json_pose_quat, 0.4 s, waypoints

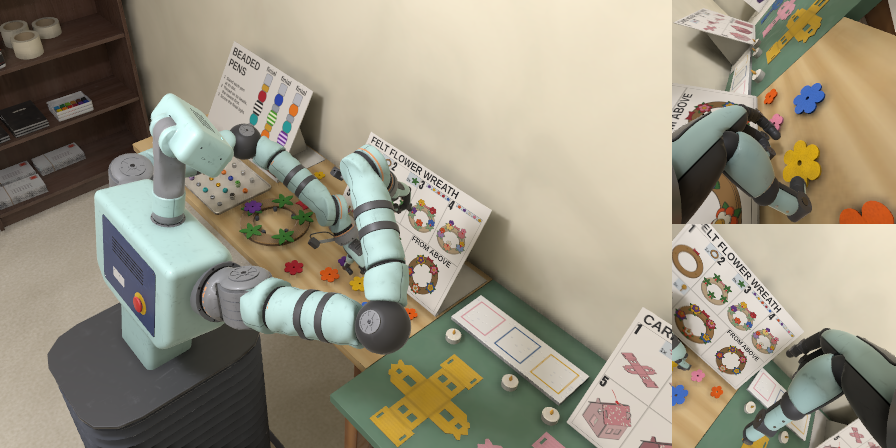R 436 -282 360, 0 0 -100, 100 0 0, 61, tips 13 -11 103, 13 89 104, 5 37 63. L 487 -136 22, 0 -3 -100, -24 97 -3, 33, tips 13 -8 92, 13 -71 93, 5 -36 62. Base. Camera -312 -992 1253, 48 57 -66, 77 -64 0
{"right": {"position": [0.436, -0.282, 0.360], "rotation": [0.001, -0.707, -0.707, 0.001], "gripper": 0.061, "thumb": [0.013, -0.011, 0.103], "index": [0.013, 0.089, 0.104], "middle": [0.005, 0.037, 0.063]}, "left": {"position": [0.487, -0.136, 0.022], "rotation": [0.000, -0.119, 0.993, -0.015], "gripper": 0.033, "thumb": [0.013, -0.008, 0.092], "index": [0.013, -0.071, 0.093], "middle": [0.005, -0.036, 0.062]}, "base": [0.000, 0.000, 0.000]}

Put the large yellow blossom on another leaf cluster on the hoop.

{"right": {"position": [0.435, -0.282, 0.360], "thumb": [0.013, -0.010, 0.103], "index": [0.014, 0.089, 0.104]}, "left": {"position": [0.488, -0.135, -0.005], "rotation": [0.001, -0.110, 0.994, -0.017]}}
